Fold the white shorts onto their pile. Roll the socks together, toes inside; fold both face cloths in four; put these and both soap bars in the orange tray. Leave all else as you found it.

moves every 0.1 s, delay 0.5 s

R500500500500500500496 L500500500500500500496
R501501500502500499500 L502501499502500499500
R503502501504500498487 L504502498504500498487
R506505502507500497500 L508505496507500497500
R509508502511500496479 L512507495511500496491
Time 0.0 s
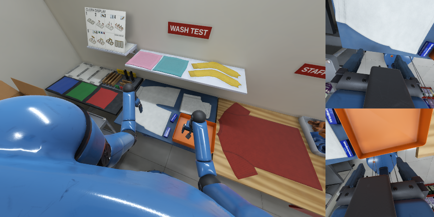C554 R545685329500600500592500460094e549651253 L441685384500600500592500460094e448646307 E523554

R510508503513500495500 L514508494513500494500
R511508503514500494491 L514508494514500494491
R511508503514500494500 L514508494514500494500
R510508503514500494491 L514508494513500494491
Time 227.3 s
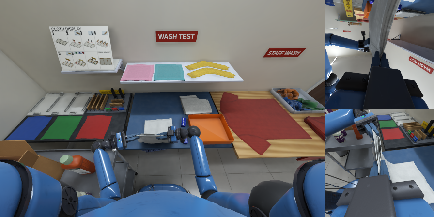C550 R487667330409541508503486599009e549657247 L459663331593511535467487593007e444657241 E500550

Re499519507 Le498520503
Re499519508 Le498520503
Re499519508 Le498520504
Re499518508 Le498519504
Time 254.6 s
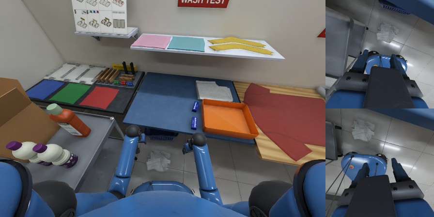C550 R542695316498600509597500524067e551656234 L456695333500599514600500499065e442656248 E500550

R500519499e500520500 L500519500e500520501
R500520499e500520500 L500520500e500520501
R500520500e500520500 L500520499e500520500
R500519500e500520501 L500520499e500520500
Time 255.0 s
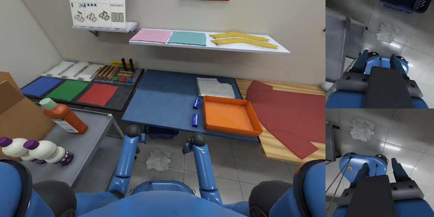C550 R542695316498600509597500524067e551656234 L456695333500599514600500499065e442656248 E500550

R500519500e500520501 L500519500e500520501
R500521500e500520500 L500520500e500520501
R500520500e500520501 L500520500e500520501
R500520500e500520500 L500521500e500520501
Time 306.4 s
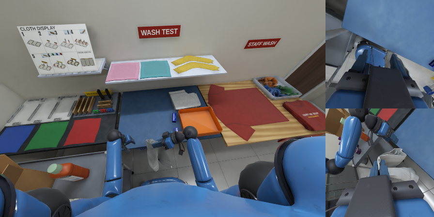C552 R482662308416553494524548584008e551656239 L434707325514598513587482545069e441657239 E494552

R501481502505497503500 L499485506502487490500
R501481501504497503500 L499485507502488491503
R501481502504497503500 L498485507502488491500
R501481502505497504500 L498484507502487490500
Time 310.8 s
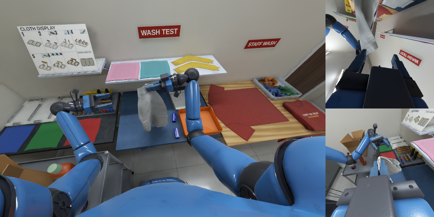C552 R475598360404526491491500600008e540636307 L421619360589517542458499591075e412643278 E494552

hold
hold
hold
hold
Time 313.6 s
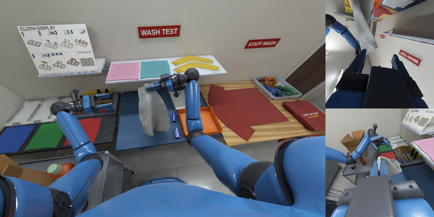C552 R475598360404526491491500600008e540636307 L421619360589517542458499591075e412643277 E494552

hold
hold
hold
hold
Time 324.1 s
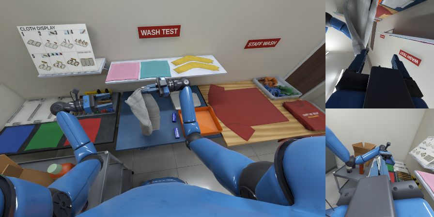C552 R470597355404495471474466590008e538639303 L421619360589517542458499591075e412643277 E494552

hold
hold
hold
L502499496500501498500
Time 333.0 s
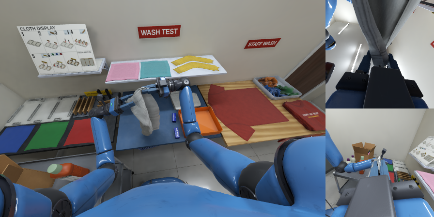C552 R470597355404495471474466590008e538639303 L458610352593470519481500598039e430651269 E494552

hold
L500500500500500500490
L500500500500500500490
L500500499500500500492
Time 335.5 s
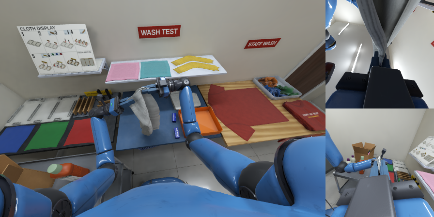C552 R470597355404495471474466591008e538639303 L458610352594470519480500598010e430651269 E494552

R499503507493505496500 L493493507498498509500
R499502507493505496500 L492493508497497509500
R499503507493505496500 L492494508497497509500
R499503507493505496500 L493493507498498509500
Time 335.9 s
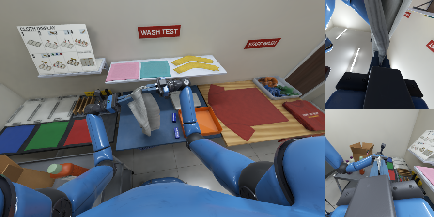C552 R469598357403497477478475594008e539639303 L455608355595480522478501597010e428649272 E494552

R499503507493506496500 L493493507498498508500
R499503506493506497500 L492494507498498508500
R499502505495504498500 L494494506498498507500
R499501503497502498500 L496496504498499504500
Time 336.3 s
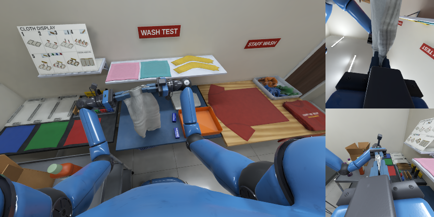C552 R469600361401501485485487598008e539640302 L452605358596494526474501597010e424646278 E494552

R500501501 L498498502499499502500
R500500500499501499500 L499499500
hold
hold
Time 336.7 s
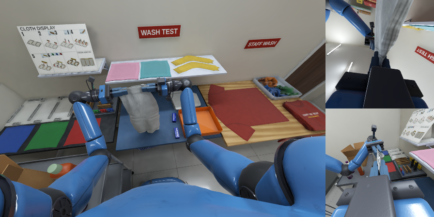C552 R468601364400505493493498600008e539640301 L448603362595508529471500596010e421643284 E494552

hold
hold
hold
hold
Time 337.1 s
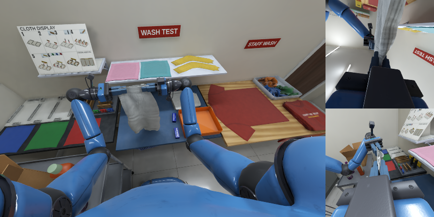C552 R468602365400507494494500600008e539640301 L448602363595511530470501595010e419641286 E494552

hold
hold
hold
hold
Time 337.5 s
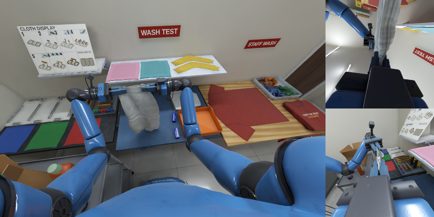C552 R468602365400507494494500600008e539640301 L448602363595511530470501595010e419641286 E494552

hold
hold
R501499499
Re500504503 L500498499e499503503
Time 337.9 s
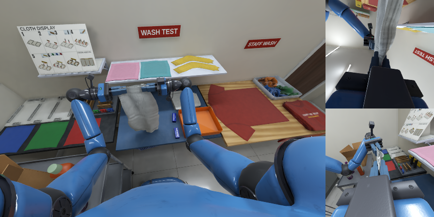C552 R468602365400507494494500600008e539640301 L448602363595511530470501595010e419641286 E494552

Re499507505 Le498506505
R500498500e499508506 Le497508506
Re499508507 L500499500e497508506
Re499509507 Le497509507
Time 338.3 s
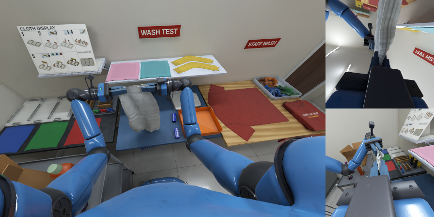C552 R468602365400507494494500600008e539640301 L448602363595511530470501595010e419641286 E494552

Re499510508 Le496510508
Re498511509 Le496511509
Re498512510 Le495511510
Re498512510 Le495511510
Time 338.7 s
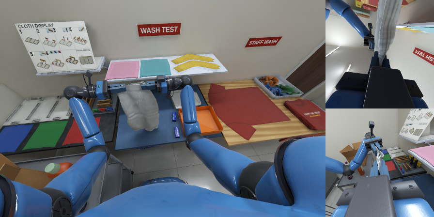C552 R468597365400507494494500600008e539638303 L448597363595511530470501595010e419639287 E494552

Re498511510 Le495510510
Re498510510 Le495510510
Re498510510 Le495510510
Re498510510 Le495510510
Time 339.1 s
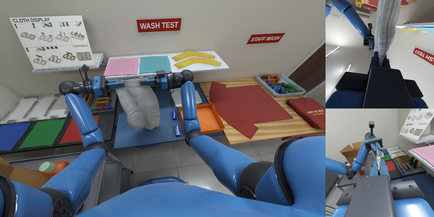C552 R468589365400507494494500600008e538635307 L448590363595511530470501595010e417636291 E494552

Re498510510 Le495509510
Re498509510 Le495509510
Re498509510 Le496508510
Re499508508 Le496507508
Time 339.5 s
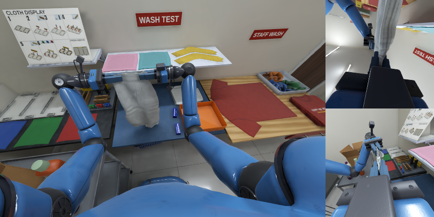C552 R468580365400507494494500600008e537631311 L448581363595511530470501595010e415632295 E494552

R500500499e499506507 Le497506507
Re499505505 L500500499e498505505
Re499504504 Le498504504
hold
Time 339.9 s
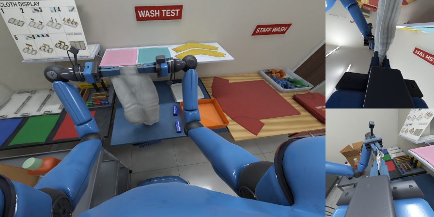C552 R468571365400507494494500600008e536627315 L448572363595511530470501595010e413627299 E494552

Re500502501 Le499502502
hold
hold
hold
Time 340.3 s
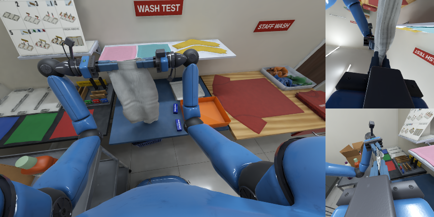C552 R468565364400507494494500600008e536624319 L448566363595511530470501595010e412624303 E494552

hold
R503502505 L503502505
R506505510 L505504510501501500500
R509507513 L506507513
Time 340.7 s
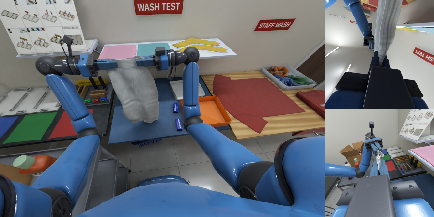C552 R468564364400507494494500600008e535623320 L448564363595511530470501595010e411623303 E494552

R509510514 L507510514
R506513509 L505513509
R503515502 L502515501
R500517493501500500500 L499517493
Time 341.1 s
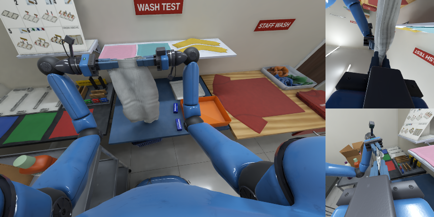C552 R469565366400507494494500600008e536623320 L448565364595511529470500596010e412623304 E494552

R498519488 L498519488
R498518485 L497518485501500500500
R498516484501500500500 L497516484502499500500
R498514483502500500500 L498514483502499501500
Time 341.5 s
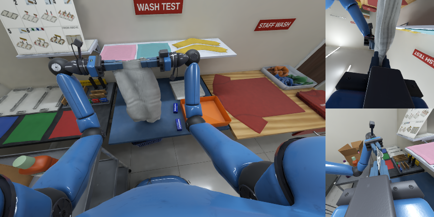C552 R472570371400507494494500600008e538623320 L451570369595511529471500596010e414624304 E494552

R498512482502500499500 L498512482502499501500
R498511480503499499500 L497511481502499501500
R497511479503499500500 L497510479503499501500
R497510479503500500500 L497510478503500501500
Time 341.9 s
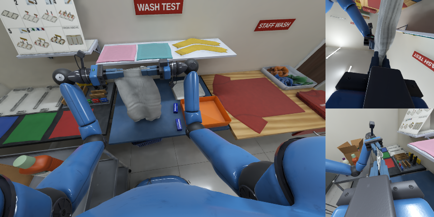C552 R471578366400507494494499600008e538630314 L450578364595510529470499596010e416630298 E494552

R498509478503500499500 L497510478502500501500
R498509478503500499500 L497509479502499501500
R497510479503499499500 L497509479503499501500
R497511480503499500500 L497510479503499501500
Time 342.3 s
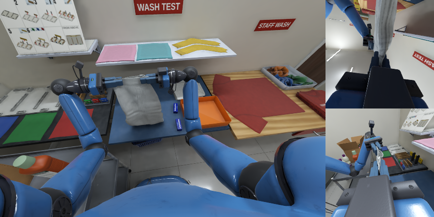C552 R470584358400508494494495600008e538636307 L449584356594511532468495595010e416637291 E494552

R498511481503500500500 L498511481502499500500
R499512482502500499500 L498512483502499500500
R499513484 L498513484502499501500
R499514486 L498515486500499501500
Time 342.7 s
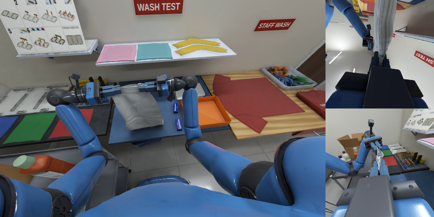C552 R468588348401509495494491599008e538641300 L447588346594511534467491594010e417642282 E494552

R499515487500500499500 L499516487499498500500
R499517488499500499500 L499517487498498500500
R499518488499500499500 L498518488
R499519488499500499500 L499519489498499500500
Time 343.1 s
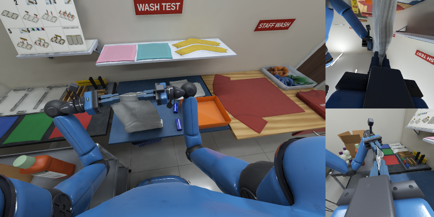C552 R467594340401510494493487599008e538646292 L446594338593510536466487593010e420647274 E494552

R499520489498500499500 L499520489498498500500
R499521490498500499500 L499520490498498501500
R499521491499501499500 L499521491498498501500
R500521492499501499500 L499521492498498500500
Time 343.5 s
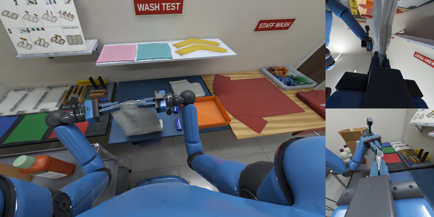C552 R467601334401511494493488599008e540650283 L445602332592511538463489592010e423651265 E494552

R500519493498500499500 L499519493
R500516495 L500515495499499500500
R500511497 L500511497
R500506498 L500506498
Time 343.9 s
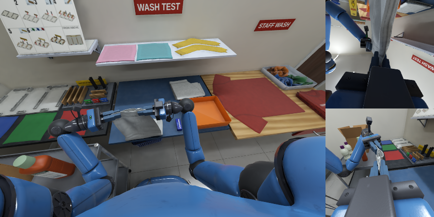C552 R466611330401512494493491599008e541653275 L445611328591513540461491592010e428654257 E494552

hold
R500500500500500499500
hold
hold
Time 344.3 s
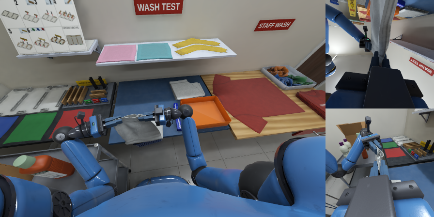C552 R466618327401513494493492599008e543655267 L445618325590513542459493591010e433656250 E494552

hold
hold
hold
hold
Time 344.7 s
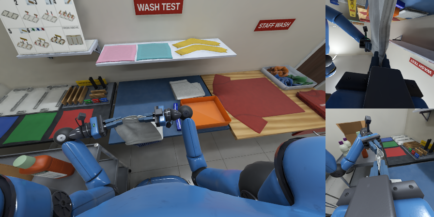C552 R466620327401514494493493599008e543655266 L445620325590513541459493591010e434656249 E494552

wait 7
R500497500502500500500 L499497500502500501500
R500494501506500501500 L499494501505500503500
R500492502510499501500 L500491502508501505500
R500489502513498500500 L500489502511501505500
R500488502514498500500 L499488502512501506500
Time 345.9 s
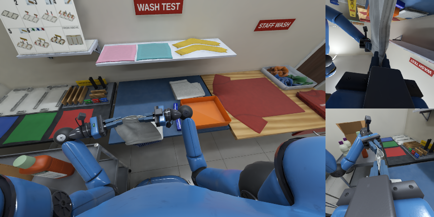C552 R466619327401514494493493599008e543655266 L445620325590513541459493591010e434656249 E494552

R500488502514498501500 L499488502513502506500
R500488502514498501500 L500488501513502506500
R500488502514499501500 L500488501512501506500
R500488502514499501500 L500487502512501506500
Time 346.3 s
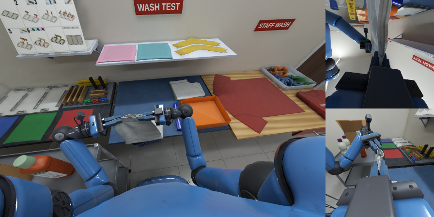C552 R466617327401514494492482598008e543655268 L445617326590514542461482590010e432656250 E494552

R500488502514498501500 L500488502512502506500
R500490502511498501500 L499491501510502505500
R500494501507499500500 L499494501507501503500
R500497500504500500500
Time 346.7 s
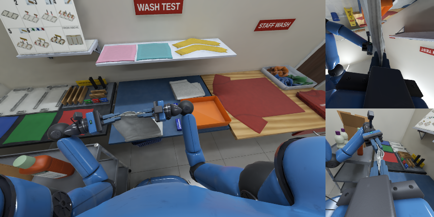C552 R466611328401514494489461591008e542654272 L444612326589514542465462586009e430655253 E494552

L500498500
hold
hold
R500498502500500500507
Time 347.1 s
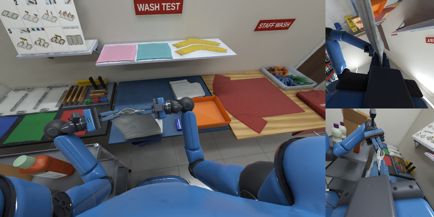C552 R466607329401514494488445583008e541653276 L444607327589514542471446579009e427654257 E494552

R499496505500500500523
R499495506
R500496506500500500538
R500496505
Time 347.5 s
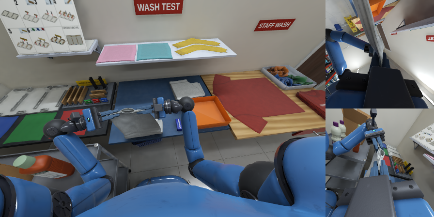C552 R466607329401514495488443581008e540653276 L444607328589514543472444578009e427654257 E494552

R499495505500500500526 L500499499
R499496505
R499496505
hold
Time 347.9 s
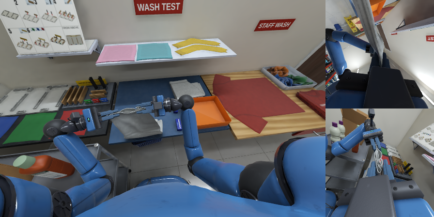C552 R465605331401514495488443581029e540652278 L444607328589514543471445578009e427654257 E494552

R500499501
hold
hold
hold
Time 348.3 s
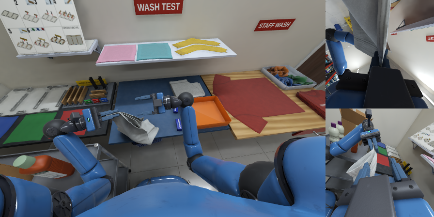C552 R465604334401514495488443581062e539651281 L444607327589514543472445578009e427654257 E494552

hold
hold
hold
hold
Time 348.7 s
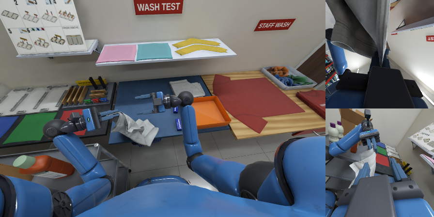C552 R465603335401514495488443581062e539650282 L444607327589514543472445578009e427654257 E494552

hold
hold
hold
hold
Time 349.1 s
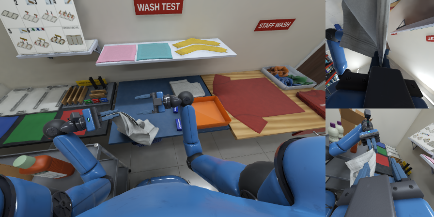C552 R465603335401514495488443581062e539650282 L444607327589514543472445578009e427654257 E494552

hold
hold
hold
hold
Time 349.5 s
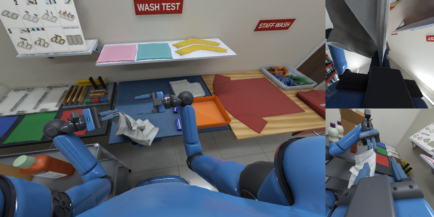C552 R465603335401514495488443581062e539650282 L444607327589514543472445578009e427654257 E494552

hold
hold
hold
hold
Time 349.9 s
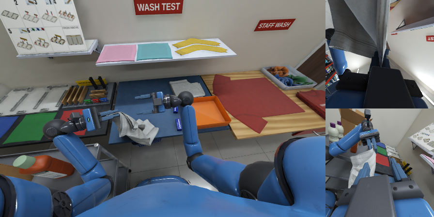C552 R465603335401514495488443581062e539650282 L444607327589514543472445578009e427654257 E494552

hold
hold
hold
hold
